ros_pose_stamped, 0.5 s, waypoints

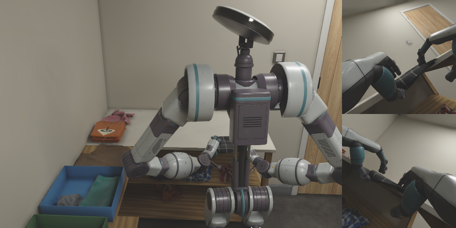R 509 -160 777, 79 23 -57, 54 16 82, 76, tips 21 10 154, 30 106 155, 6 106 155. L 537 -25 800, 74 -39 -54, -48 25 -84, 50, tips 21 -23 153, 30 -93 154, 6 -93 154. Base. Camera -1195 363 1815, 91 -5 -41, -6 -100 0
right_pose: {position: {x: 0.5093, y: -0.1601, z: 0.7770}, orientation: {x: 0.530, y: 0.709, z: 0.372, w: 0.280}}
right_gripper: {position: 0.0757}
right_thumb: {thumb_x: 0.0215, thumb_y: 0.0098, thumb_z: 0.1536}
right_index: {index_x: 0.0300, index_y: 0.1057, index_z: 0.1546}
right_middle: {middle_x: 0.0063, middle_y: 0.1061, middle_z: 0.1551}
left_pose: {position: {x: 0.5366, y: -0.0254, z: 0.8005}, orientation: {x: -0.455, y: 0.751, z: -0.410, w: 0.246}}
left_gripper: {position: 0.0499}
left_thumb: {thumb_x: 0.0211, thumb_y: -0.0229, thumb_z: 0.1531}
left_index: {index_x: 0.0298, index_y: -0.0931, index_z: 0.1545}
left_middle: {middle_x: 0.0060, middle_y: -0.0932, middle_z: 0.1544}
base: {forward: 0.0000, left: 0.0000, turn_left: 0.000}

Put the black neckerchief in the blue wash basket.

right_pose: {position: {x: 0.5098, y: -0.1602, z: 0.7749}, orientation: {x: 0.531, y: 0.710, z: 0.370, w: 0.278}}
right_gripper: {position: 0.0734}
right_thumb: {thumb_x: 0.0216, thumb_y: 0.0107, thumb_z: 0.1532}
right_index: {index_x: 0.0290, index_y: 0.1037, index_z: 0.1546}
right_middle: {middle_x: 0.0054, middle_y: 0.1031, middle_z: 0.1541}
left_pose: {position: {x: 0.5389, y: -0.0290, z: 0.8055}, orientation: {x: -0.453, y: 0.751, z: -0.414, w: 0.242}}
left_thumb: {thumb_x: 0.0213, thumb_y: -0.0231, thumb_z: 0.1532}
left_index: {index_x: 0.0298, index_y: -0.0933, index_z: 0.1545}
left_middle: {middle_x: 0.0060, middle_y: -0.0928, middle_z: 0.1544}
base: {forward: 0.0002, left: 0.0000, turn_left: 0.000}
